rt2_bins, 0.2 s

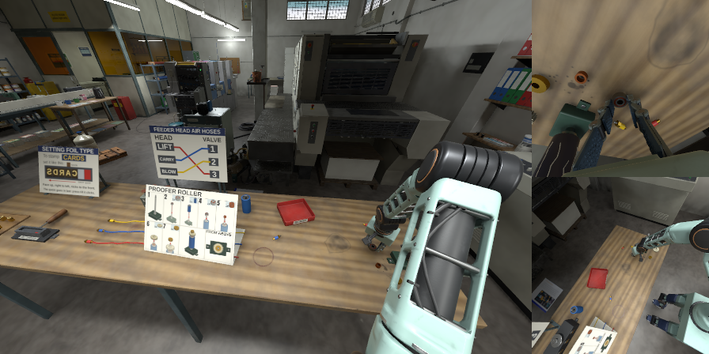R 548 -282 30, 27 -22 -94, 65 76 1, 30. Base. Camera 8 145 729, 82 9 -56, 11 -99 0

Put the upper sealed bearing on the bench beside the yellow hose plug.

0 128 128 128 128 128 128 171 128 128 128
